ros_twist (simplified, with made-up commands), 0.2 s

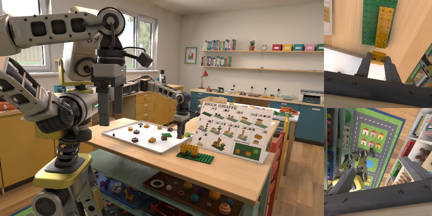R 279 -373 382, 0 0 -100, 0 -100 0, 110. L 483 270 116, 0 0 -100, -46 -89 0, 31. Base. Camera 423 -883 514, -4 98 -21, 100 5 4

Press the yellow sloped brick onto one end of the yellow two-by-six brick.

right_twist: {linear: {x: 0.000, y: 0.000, z: 0.000}, angular: {x: 0.00, y: 0.00, z: 0.00}}
right_gripper: {position: 0.110}
left_twist: {linear: {x: 0.085, y: -0.055, z: -0.024}, angular: {x: -0.02, y: 0.02, z: 0.31}}
left_gripper: {position: 0.000}
cmd_vel: {linear: {x: 0.000, y: 0.000}, angular: {z: 0.00}}
